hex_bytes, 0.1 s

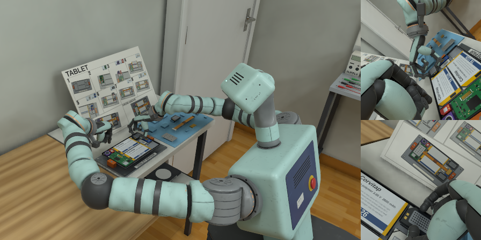R -99 800 1172, -18 94 -28, -83 1 56, 15, tips 14 20 91, 15 57 92, 5 38 53. L -186 742 1046, 17 95 28, -48 32 -81, 0, tips 18 -37 67, 15 -40 104, 5 -37 62. Base. Camera 814, 5 52 86, 100 -10 0

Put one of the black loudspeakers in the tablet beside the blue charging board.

8038097E4800800800C878007F48008008008008008008008047D880C800800800FFF800800800800800800800800800800800800
